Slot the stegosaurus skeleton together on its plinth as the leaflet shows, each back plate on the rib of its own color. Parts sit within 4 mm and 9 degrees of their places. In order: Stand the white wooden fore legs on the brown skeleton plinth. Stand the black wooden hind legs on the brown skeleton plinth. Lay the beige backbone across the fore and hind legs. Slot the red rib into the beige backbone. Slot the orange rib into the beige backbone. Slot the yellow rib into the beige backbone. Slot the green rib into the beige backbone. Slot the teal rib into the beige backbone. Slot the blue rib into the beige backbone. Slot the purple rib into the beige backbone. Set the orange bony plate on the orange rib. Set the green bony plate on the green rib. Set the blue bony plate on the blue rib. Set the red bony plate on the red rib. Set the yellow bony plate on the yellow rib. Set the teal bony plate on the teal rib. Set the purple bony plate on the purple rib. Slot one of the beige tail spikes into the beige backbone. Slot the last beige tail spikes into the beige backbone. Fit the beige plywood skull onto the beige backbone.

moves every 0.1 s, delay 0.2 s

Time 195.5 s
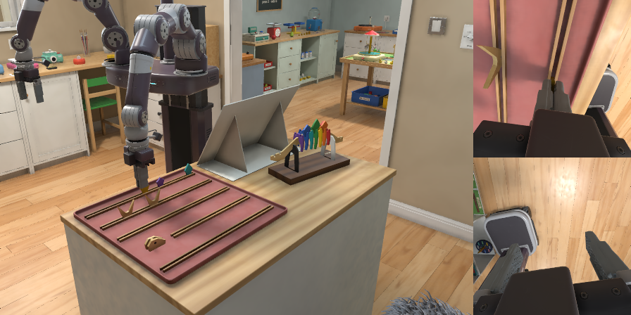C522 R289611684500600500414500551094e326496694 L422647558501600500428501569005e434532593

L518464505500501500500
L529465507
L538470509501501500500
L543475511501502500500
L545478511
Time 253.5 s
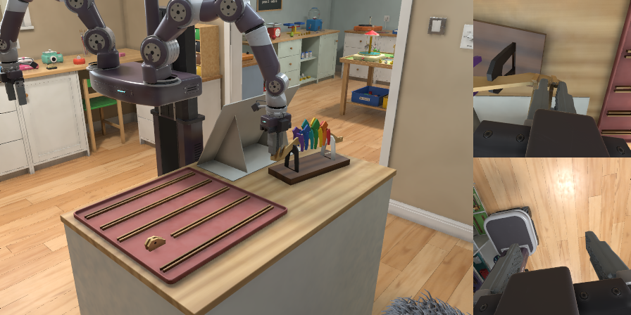C522 R277611677500600500427500569094e316496679 L532630584501600501418501443014e497515597

L498476498
L494477494500499500500
L484485482500496500500
L475494472500492501500
L472501468500488501500
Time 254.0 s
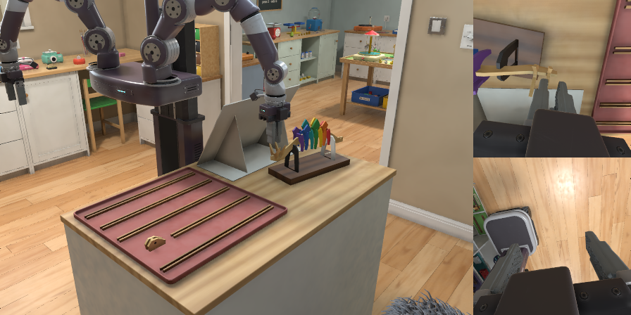C522 R277611678500600500427500569094e316496679 L530620582501600501419502442014e492507597

L471505467500484500500
L472507468500482500500
L472508469499482500500
L472508470499482501500
L472507469499482501500
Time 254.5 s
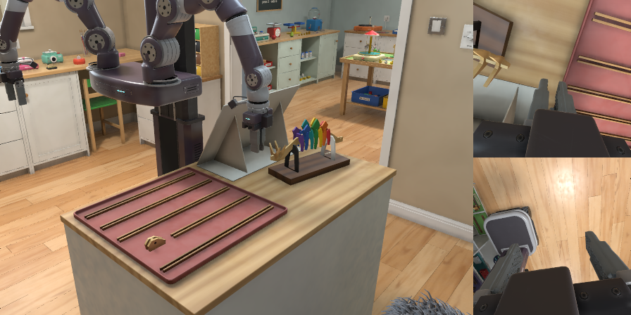C522 R277611677500600500427500569094e316496679 L514622564501600501437502422014e484505586

L473507469499483500500
L473507469499483500500
L472507469500482500500
L473507469500482501500
L473507469499482501500
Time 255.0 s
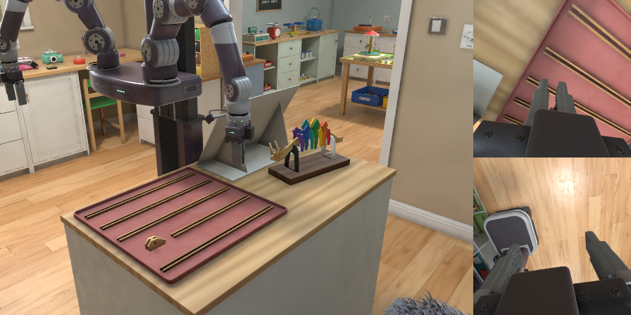C522 R277611677500600500427500569094e316496679 L498626547501600501467501406014e476508574

L473507469499482500500
L473507469499482500500
L473508469499482500500
L473507469499482500500
L472507468499482500500
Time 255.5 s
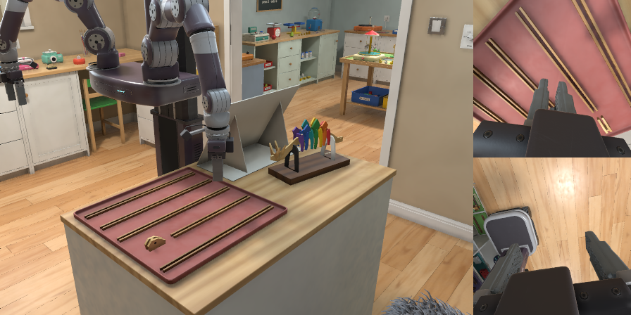C522 R277611677500600500427500569094e316496679 L483630530501600501501501400014e467513563

L472507468499482500500
L473507469499482500500
L473507469499482500500
L473508469499483501500
L473507469498483501500
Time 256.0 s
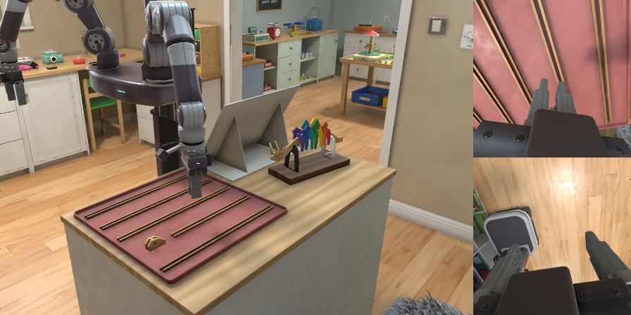C522 R277611677500600500427500569094e316496679 L468634513501600502535501406014e457520553

L473507469499482500500
L473508468499482500500
L473509468499483500500
L474511470499487500500
L477514474499491500500
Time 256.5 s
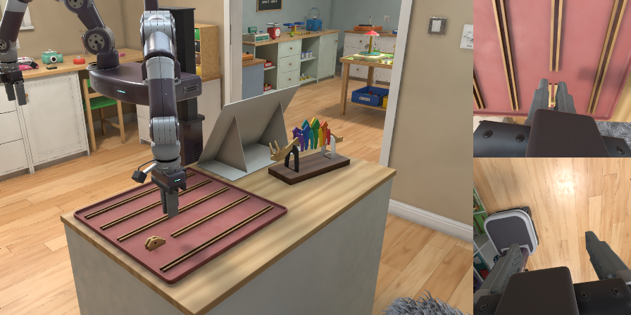C522 R277611677500600500427500569094e316496679 L452638495500600501564501423014e447531545

L484515483
L492513492
L497508497
hold
L500499500499499500500
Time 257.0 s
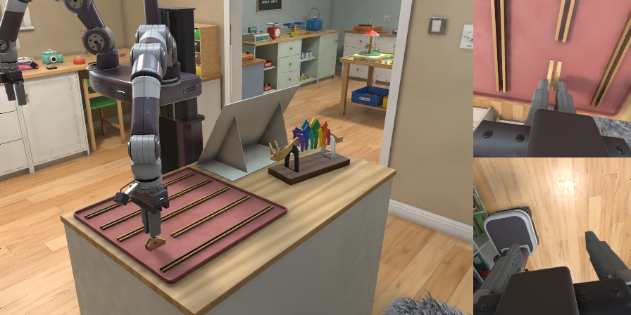C522 R277611677500600500427500569094e316496679 L443646486500600501572501430014e441545540

hold
hold
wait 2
L501498501
L502498502
hold
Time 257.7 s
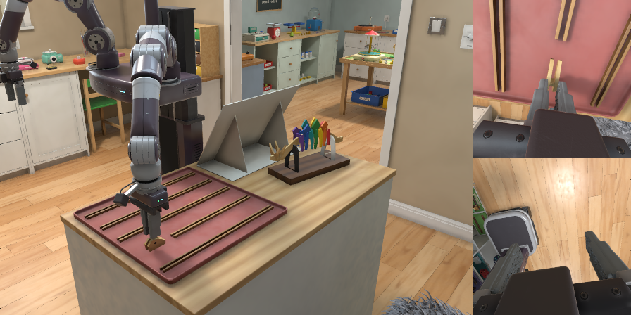C522 R277611677500600500427500569094e316496679 L443646485500600500572500431014e440546540

hold
hold
L499504501499500500514
L499509500
L500511501499501500500
L500510501
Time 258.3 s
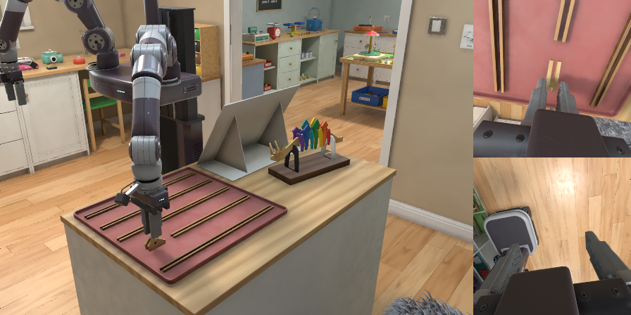C522 R277611677500600500427500569094e316496679 L443647485500600500572500431029e441546540

L500509501
L500508501
hold
L500500501
hold
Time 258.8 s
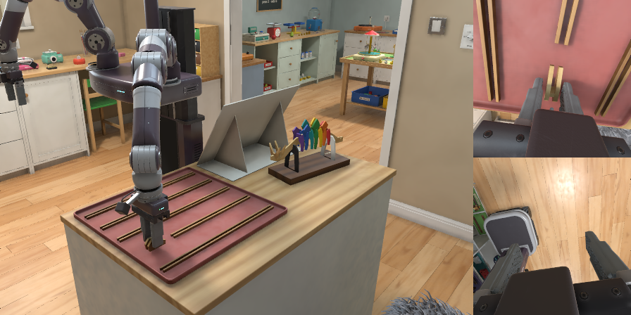C522 R277611677500600500427500569094e316496679 L443652485500600499572499430028e441551540

hold
L501499501500500500472
hold
hold
L500499501
hold
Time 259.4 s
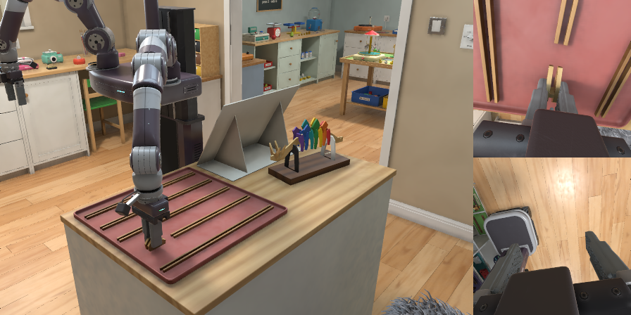C522 R277611677500600500427500569094e316496679 L443653485500600499572499430017e441552540

hold
L500498501
L500492501
L500485501
L500478501
L500476501
L500480501
L501486501
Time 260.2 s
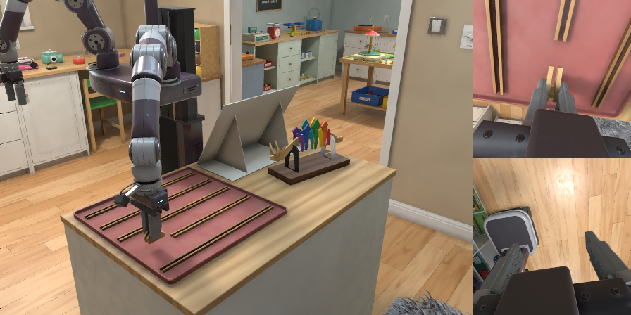C522 R277611677500600500427500569094e316496679 L443646485500600499572499430017e441546540

L501493501
hold
hold
hold
B493500501
B482499502
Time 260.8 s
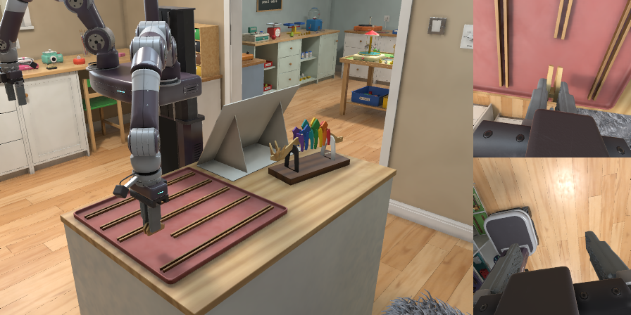C522 R277611677500600500427500569094e316496679 L443641485500600499572499430017e441541541

B470498503
B459498503
B449498504
B443497505
B440497506
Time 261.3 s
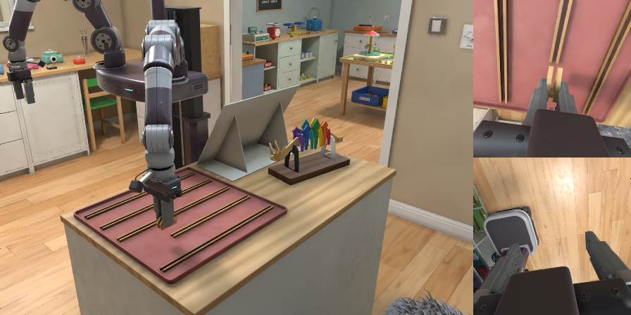C522 R285611685500600500427500568094e324496688 L452641495501600499572499431017e450541550

B438497506
B440497506
B445497505
B452498504
B461498504
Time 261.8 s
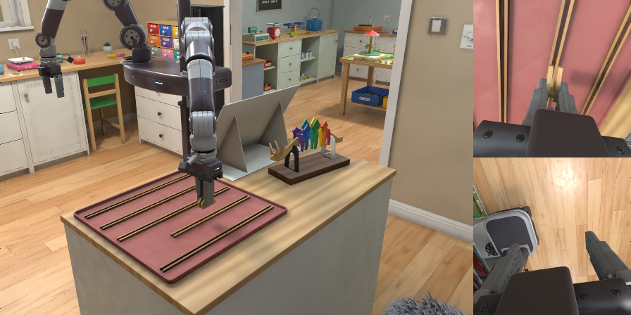C522 R306611708500600500425500566094e345496711 L478641521500600499574499433017e473541576

B472499503
L498500499 B485499501
hold
hold
hold
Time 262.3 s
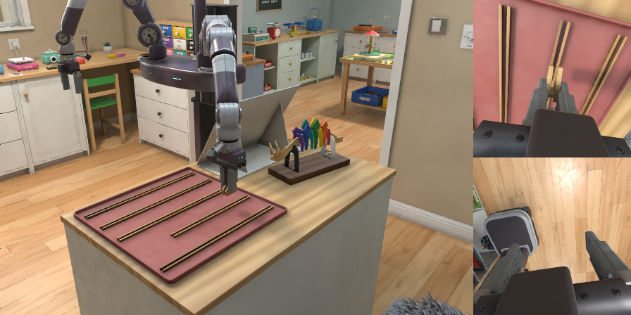C522 R318611722500600500425500566094e356496725 L492641537500600499575499433017e487541592

hold
hold
L511496508
L521494513
L533491520500499500500
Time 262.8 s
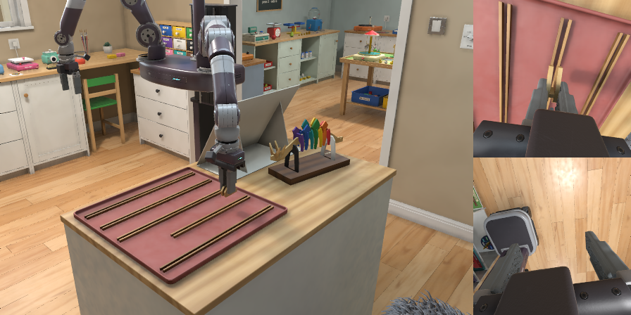C522 R317611721500600500425500566094e356496725 L491641536500600499575499433017e486541592

L541489526
L545488528501499500500
L546488528501498500500
L547488528501497500500
L546489528
